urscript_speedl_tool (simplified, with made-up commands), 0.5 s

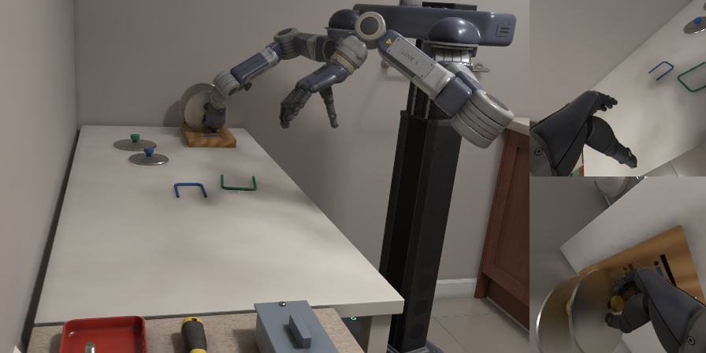R -174 405 2041, -53 17 83, 26 96 -4, 42, tips 15 17 125, 24 74 126, 7 73 125, -10 41 62, -21 39 56. L 119 250 1266, 0 100 0, 98 0 21, 96, tips 15 12 123, 21 -106 124, 4 -106 125, -13 -107 122, -28 -104 102. Base. Camera 487, 2 29 96, 100 -7 0

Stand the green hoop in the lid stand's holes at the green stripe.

right: speedl(in_tool([-0.027, -0.015, -0.094, 0.00, 0.00, 0.00]), a=5)
right: rq_move(153)
right: set_thumb([0.000, 0.000, 0.000])
right: set_index([0.000, 0.000, 0.000])
right: set_middle([0.000, 0.000, 0.000])
right: set_ring([0.000, -0.001, 0.003])
right: set_little([0.000, -0.001, 0.005])
left: speedl(in_tool([0.000, 0.000, 0.000, 0.00, 0.00, 0.00]), a=5)
left: rq_move(0)
left: set_thumb([0.000, 0.000, 0.000])
left: set_index([0.000, 0.000, 0.000])
left: set_middle([0.000, 0.000, 0.000])
left: set_ring([0.000, 0.000, 0.000])
left: set_little([0.000, 0.000, 0.000])
set_base([0.000, 0.000, 0.000])
